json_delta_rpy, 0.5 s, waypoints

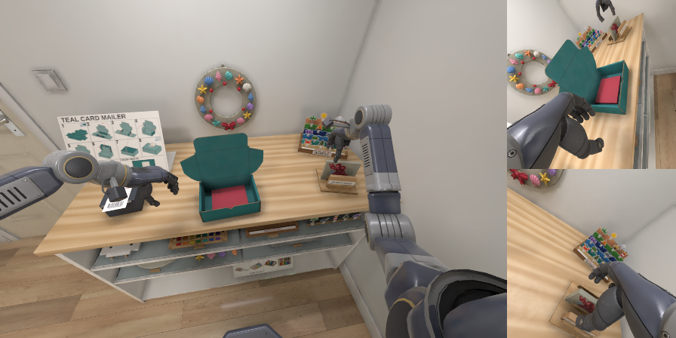R 628 -415 1009, 1 -1 -100, 97 -25 1, 73, tips 15 3 124, 24 90 125, 6 90 126, -10 40 66, -22 39 60. L 508 206 996, 4 -4 -100, -66 75 -5, 44, tips 15 -17 124, 21 -76 125, 4 -76 125, -12 -77 122, -28 -79 109. Base. Camera 117 -13 1430, 73 -11 -67, -15 -99 0

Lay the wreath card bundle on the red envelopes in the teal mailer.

{"right": {"position": {"x": 5.6, "y": -17.9, "z": 0.7}, "rotation": {"roll": 0.1, "pitch": 0.2, "yaw": -0.8}, "thumb": {"thumb_x": -0.1, "thumb_y": 0.2, "thumb_z": 0.0}, "index": {"index_x": 0.0, "index_y": 0.2, "index_z": 0.0}, "middle": {"middle_x": 0.0, "middle_y": 0.2, "middle_z": 0.0}, "ring": {"ring_x": -0.1, "ring_y": 0.6, "ring_z": -0.9}, "little": {"little_x": 0.5, "little_y": 0.5, "little_z": -0.4}}, "left": {"grip": 0.47, "thumb": {"thumb_x": -0.1, "thumb_y": 0.6, "thumb_z": 0.0}, "index": {"index_x": 0.0, "index_y": 0.1, "index_z": 0.0}, "middle": {"middle_x": 0.1, "middle_y": -0.6, "middle_z": 0.8}, "ring": {"ring_x": 0.0, "ring_y": 0.3, "ring_z": 0.0}, "little": {"little_x": 0.4, "little_y": 0.5, "little_z": 0.0}}, "base": {"forward": 0.0, "left": -0.1, "turn_left": 0.0}}
